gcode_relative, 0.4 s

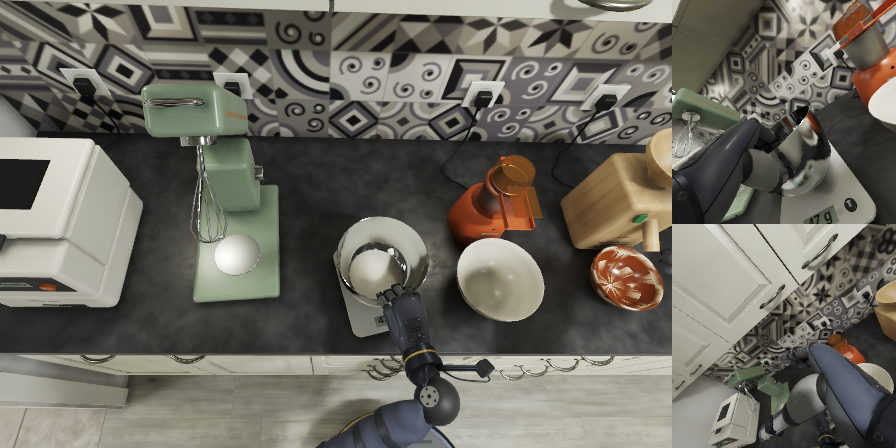R 333 -42 598, 29 93 -23, 93 -33 -15, 96, tips 15 -12 123, 21 106 124, 4 106 125, -13 107 122, -28 104 102. L 473 105 123, 56 12 -82, -80 -17 -57, 3, tips 16 -34 124, 21 -54 124, 4 -50 122, -12 -50 122, -28 -65 109. Camera 258 268 895, 45 -4 -89, 0 -100 4

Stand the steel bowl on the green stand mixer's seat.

T2 G91 G1 X-0.7 Y0.0 Z26.2 A0.1 B0.6 C0.0 S0.0
T2 M100 (thumb) 1.2 -8.1 -4.8
T2 M100 (index) -0.2 4.7 -2.3
T2 M100 (middle) 0.0 2.8 -0.8
T2 M100 (little) -0.5 1.1 -0.8
